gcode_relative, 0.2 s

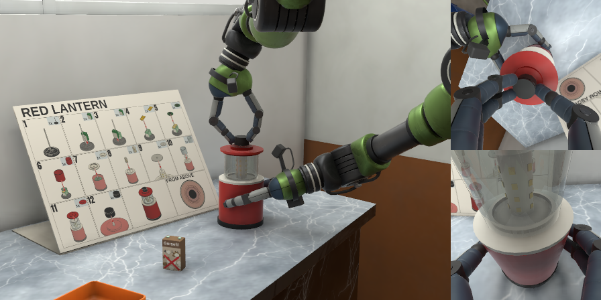R 568 -145 717, 90 19 -38, 21 -98 -1, 88, tips 0 -52 145, 12 53 147, -12 53 147. L 579 -142 852, -14 -12 -98, 72 67 -19, 22, tips 0 20 145, 12 -19 146, -12 -19 146. Base. Camera -336 787 1095, 70 -68 -21, -69 -72 0

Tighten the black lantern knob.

T1 G91 G1 X0.0 Y0.0 Z0.0 A0.0 B0.0 C0.0 S72.9
T2 G91 G1 X0.3 Y-0.2 Z0.1 A0.0 B0.1 C-24.5 S7.0
